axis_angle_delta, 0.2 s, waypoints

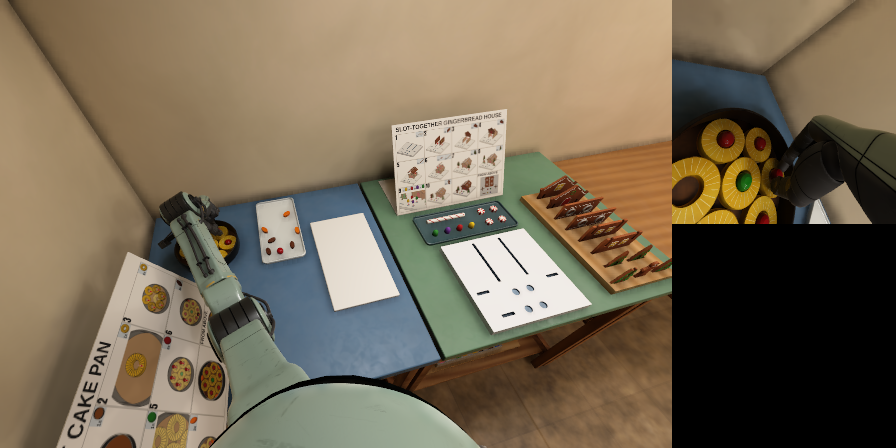R 716 435 37, 23 -28 -93, 77 63 0, 3, tips 20 40 149, 22 71 151, 8 54 76, -14 52 67. Base. Camera 108 6 766, 67 5 -74, 7 -100 0

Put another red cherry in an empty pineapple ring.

position: 0.0 0.0 0.0; gripper: 0.4; thumb: 0.0 -0.1 0.0; index: 0.0 0.1 0.0; middle: 0.0 -0.1 0.1; ring: 0.0 0.0 0.0
base: 0.0 0.0 0.0
